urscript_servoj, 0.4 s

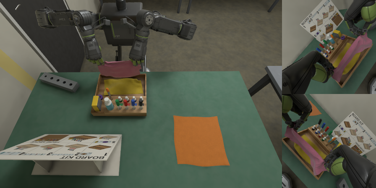R joints 125 33 -92 97 99 -83 52, 463 -80 196, -14 0 -99, 96 25 -14, 0, tips 19 40 123, 23 54 125, 6 46 125, -10 43 56, -22 41 51. L joints 109 37 -71 98 -89 94 -136, 467 110 198, -14 -1 -99, -93 34 12, 0, tips 17 -36 123, 25 -48 125, 5 -45 122, -10 -43 56, -22 -41 51. Torso joints 215. Base. Camera 1003 161 760, -51 -3 -86, -2 100 -2
servoj([2.1756, 0.5778, -1.6060, 1.7012, 1.7363, -1.4508, 0.9098]) # right
rq_move(255) # right
set_thumb([0.019, 0.040, 0.123]) # right
set_index([0.023, 0.054, 0.125]) # right
set_middle([0.006, 0.046, 0.125]) # right
set_ring([-0.010, 0.043, 0.056]) # right
set_little([-0.022, 0.041, 0.051]) # right
servoj([1.8979, 0.6454, -1.2363, 1.7085, -1.5538, 1.6378, -2.3708]) # left
rq_move(255) # left
set_thumb([0.017, -0.036, 0.123]) # left
set_index([0.025, -0.048, 0.125]) # left
set_middle([0.005, -0.045, 0.122]) # left
set_ring([-0.010, -0.043, 0.056]) # left
set_little([-0.022, -0.041, 0.051]) # left
set_torso([0.215])
set_base([0.000, 0.000, 0.0000])

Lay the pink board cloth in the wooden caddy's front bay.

servoj([2.1095, 0.6073, -1.6281, 1.7717, 1.6739, -1.3913, 0.9308]) # right
set_thumb([0.019, 0.062, 0.112]) # right
set_index([0.021, 0.042, 0.120]) # right
set_middle([0.005, 0.034, 0.117]) # right
set_little([-0.021, 0.041, 0.051]) # right
servoj([1.8279, 0.6796, -1.2613, 1.7891, -1.6082, 1.5816, -2.3318]) # left
set_thumb([0.018, -0.060, 0.113]) # left
set_index([0.018, -0.034, 0.118]) # left
set_middle([0.005, -0.039, 0.118]) # left
set_little([-0.021, -0.041, 0.051]) # left
